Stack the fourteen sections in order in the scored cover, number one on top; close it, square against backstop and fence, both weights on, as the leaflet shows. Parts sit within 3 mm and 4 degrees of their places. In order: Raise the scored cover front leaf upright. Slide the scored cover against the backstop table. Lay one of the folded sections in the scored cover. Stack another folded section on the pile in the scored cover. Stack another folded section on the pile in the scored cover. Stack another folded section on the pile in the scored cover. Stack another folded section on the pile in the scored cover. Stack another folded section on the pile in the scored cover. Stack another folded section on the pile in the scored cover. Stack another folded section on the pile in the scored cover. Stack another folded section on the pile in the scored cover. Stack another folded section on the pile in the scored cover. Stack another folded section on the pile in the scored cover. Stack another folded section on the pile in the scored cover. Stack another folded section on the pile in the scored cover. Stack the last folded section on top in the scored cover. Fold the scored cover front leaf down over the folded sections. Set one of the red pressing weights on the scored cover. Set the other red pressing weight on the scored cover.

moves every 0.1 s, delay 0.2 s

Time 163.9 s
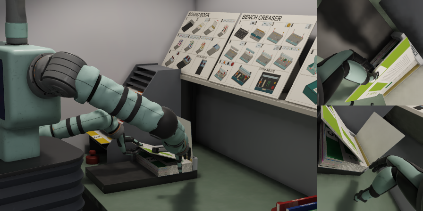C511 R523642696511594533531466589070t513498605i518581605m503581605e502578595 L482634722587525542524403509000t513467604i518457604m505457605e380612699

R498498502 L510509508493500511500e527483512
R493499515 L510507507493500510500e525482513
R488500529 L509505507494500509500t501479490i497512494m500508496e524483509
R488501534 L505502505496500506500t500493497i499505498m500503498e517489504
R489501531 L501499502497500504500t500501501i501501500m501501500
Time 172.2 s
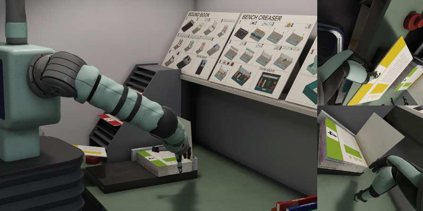C511 R523641696511594532530466589070t513498605i518581605m503581605e502578595 L417634713599504514504400500000t514466604i517455604m505457604e308583706

L544494493500493501500e539544487
L543494495500493501500e543539489
L542494497499493501500e546533491
L542495500499493502500e548528492
L542496501499494502500e549523492
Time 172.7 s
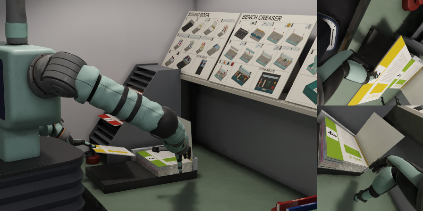C511 R523641696511594532530466589070t513498605i518581605m503581605e502578595 L442631711596506526505400501000t514466604i517455604m504457604e330605700

L541497504499494502500e549517494
L540497507500494502500e549513496
L539498509500494502500e548508497
L538499510499494503500t501472484m500507496e547504499
L538499512499494503500e547500501
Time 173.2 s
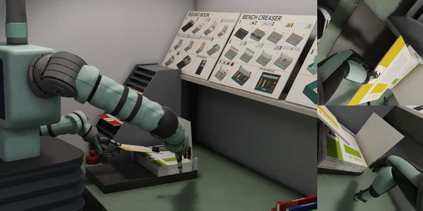C511 R523641696511594532531466589070t513498605i518581605m503581605e502578595 L465631714592510537509400503000t514466604i517455604m504457604e357614697

L535499513499495502500e543497501
L520498508499497501500e526497501
L505498502
L498499500500499500500
hold
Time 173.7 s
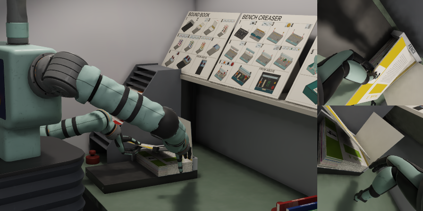C511 R523641696511594533531466589070t513498605i518581605m503581605e502578595 L480631719589514543513401506000t513466604i517455604m502457604e374614697

hold
hold
hold
hold
L499498501
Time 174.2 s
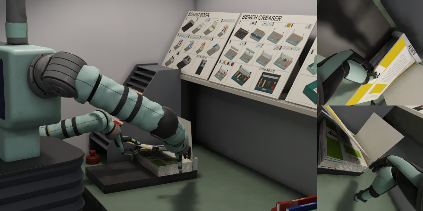C511 R523641696511594533530466589070t513498605i518581605m503581605e502578594 L480631719589514544513401506000t513466604i517455604m502457604e374614697

Lt501472484m502506497
hold
hold
L503500503500500508500
L508503506499499515500e528491508
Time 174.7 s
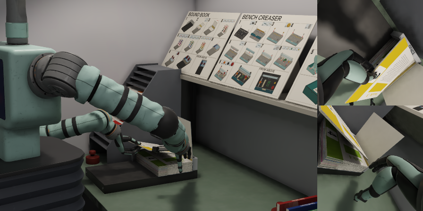C511 R523641696511594533530466589070t513498605i518581605m503581605e502578594 L480631720589514544513401506000t512466604i517455604m504455604e374614697

L512507508496499517500e533486515
L512511510494499517500e533483517
L511511510492499514500e530482516
R498498502 L511509509491499511500e527483511
R493499516 L510507508491499509500m500509496e525485507
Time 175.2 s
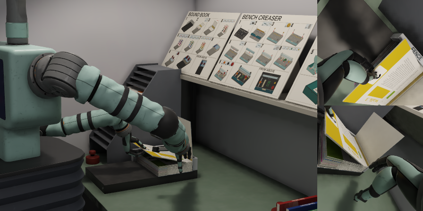C511 R523641696511594533531466589070t513498605i518581605m503581605e502578595 L486638725580543542541410515000t512465603i517455604m504455605e390606704

R488500530 L509505506492500508500t501480490i500514494m500507497e523484508
R487500534 L505502504494500506500t500493498i500505498m500503499
R489501530 L501499502497500504500t500501500i498500499m500500499
R492504521 L500498501499500503500t500502500i497499499m500500499
R495506512 L500498501499500503500t500502500i499499499m500499499e506493506
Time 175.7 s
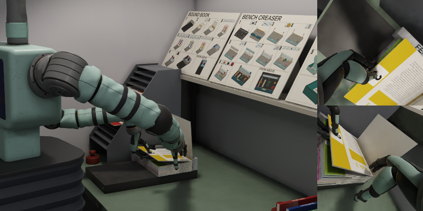C511 R519642709511594533530466589070t513498605i518581605m503581605e498578606 L490641727573557537551418526000t512465603i520453605m504453606e399600707

R498507504 L500498500499500503500t500503500i499499500m500499499e506491508
R500507501 L500498500499500503500t500504500i499498500m500498499e506492506
R499503500 L500498499498500503500i499498500m500498500
L496498498498500503500m500498500
L478498489
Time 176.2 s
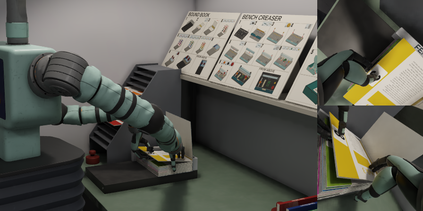C511 R518646714511594533530466589070t513498605i518581605m503581605e492580614 L490641728570562535556422528007t512469603i517450605m504450605e402597710

L462498481t500499500
L471498487t500501500
L490499495t501502501i501501500
Li501500500m499500500
L501499499i501500501
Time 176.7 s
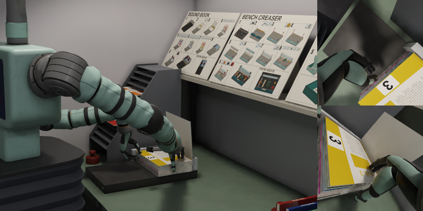C511 R517646714511594533530466589070t513498605i518581605m503581605e492580615 L479641722569564535557423529009t512471603i517449605m504449605e392603709

hold
Lt500501500
L498498499
L498498498
hold
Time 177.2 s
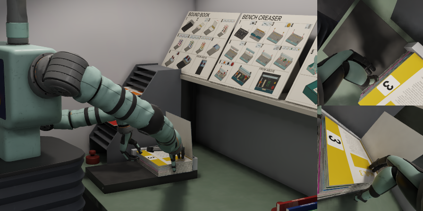C511 R518647714511594533530466589070t513498605i518581605m503581605e492580615 L479641722568564534558423529011t513473604i518449606m503449605e392603709

hold
hold
R501489490 L498484508502501500500
R503481480 L494469517503501500500
R505484474 L485464517505501498500
R507491471 L476463515508501496500e480501511
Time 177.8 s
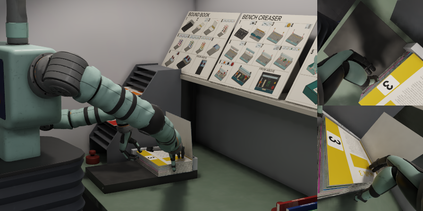C511 R518644711511594532531466589070t513498605i518581605m503581605e496579608 L478637725569564535558423527012t513473604i518449606m503449605e392601712

R508495470 L472463515509501495500
R507496472 L472463516508500495500
R504497484 L474464517508500496500
R501499495 L475466519507500496500e481494512
R500499499 L478468524505500496500e483492513
